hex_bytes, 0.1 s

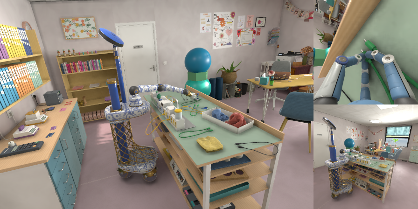R 479 783 2117, 69 58 44, -48 82 -32, 8, tips 0 -9 144, 12 1 145, -13 5 146. Base. Camera 1660, -3 36 93, 100 8 0

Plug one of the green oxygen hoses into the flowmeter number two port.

8007887AD800800800FFF800800800800800800800800800800800800
